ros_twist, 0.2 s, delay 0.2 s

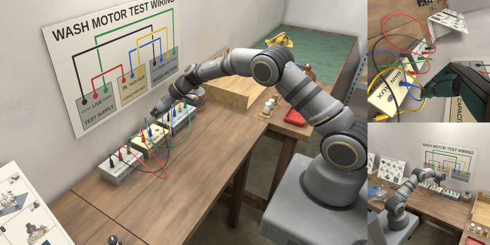R 672 -16 148, 55 -8 -83, 16 99 1, 0, tips 10 34 106, 15 41 105, 3 40 106. Base. Camera 109 621 742, 46 -66 -60, -83 -56 0

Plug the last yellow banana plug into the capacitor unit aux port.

twist: {linear: {x: 0.019, y: -0.042, z: 0.140}, angular: {x: 0.00, y: 0.00, z: 0.00}}
gripper: {position: 0.000}
thumb: {thumb_x: 0.000, thumb_y: 0.000, thumb_z: 0.000}
index: {index_x: 0.000, index_y: 0.000, index_z: 0.000}
middle: {middle_x: 0.000, middle_y: 0.000, middle_z: 0.000}
cmd_vel: {linear: {x: 0.000, y: 0.000}, angular: {z: 0.00}}
